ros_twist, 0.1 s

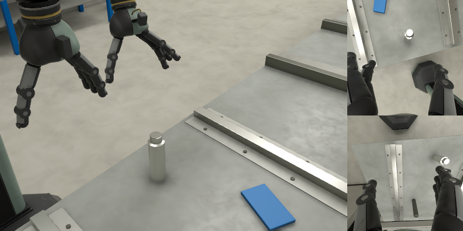R 558 44 331, 0 0 -100, 0 100 0, 126, tips 0 -75 145, 23 74 147, 0 74 147, -23 74 147. L 468 310 260, 35 -13 -93, -34 -94 0, 126, tips 0 76 145, 23 -101 131, 0 -74 147, -23 -101 131. Camera 1072 -218 665, -56 61 -56, 74 67 -1

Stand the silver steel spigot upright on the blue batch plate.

right_twist: {linear: {x: 0.000, y: 0.000, z: 0.000}, angular: {x: 0.00, y: 0.00, z: 0.00}}
right_gripper: {position: 0.126}
right_thumb: {thumb_x: 0.000, thumb_y: 0.000, thumb_z: 0.000}
right_index: {index_x: 0.000, index_y: 0.000, index_z: 0.000}
right_middle: {middle_x: 0.000, middle_y: 0.000, middle_z: 0.000}
right_ring: {ring_x: 0.000, ring_y: 0.000, ring_z: 0.000}
left_twist: {linear: {x: 0.019, y: -0.017, z: -0.035}, angular: {x: -0.04, y: -0.09, z: 0.00}}
left_gripper: {position: 0.126}
left_thumb: {thumb_x: 0.000, thumb_y: -0.015, thumb_z: 0.000}
left_index: {index_x: 0.000, index_y: 0.000, index_z: 0.000}
left_middle: {middle_x: 0.000, middle_y: 0.015, middle_z: 0.000}
left_ring: {ring_x: 0.000, ring_y: 0.000, ring_z: 0.000}
